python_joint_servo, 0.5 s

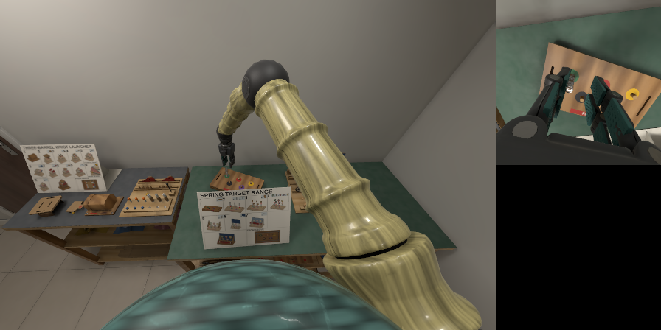R joints 111 -15 12 69 -9 -41 51, 870 57 945, 1 0 -100, -44 -90 0, 34. Torso joints 814. Base. Camera 131 -5 1665, 70 -6 -71, -8 -100 0
arm.servo_j([1.942, -0.256, 0.209, 1.208, -0.163, -0.720, 0.885])
arm.gripper.move(0.034)
torso.move(0.814)
base.move(0.000, 0.000, 0.000)

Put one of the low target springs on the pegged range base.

arm.servo_j([2.020, -0.089, 0.199, 1.418, -0.243, -0.610, 0.730])
arm.gripper.move(0.037)
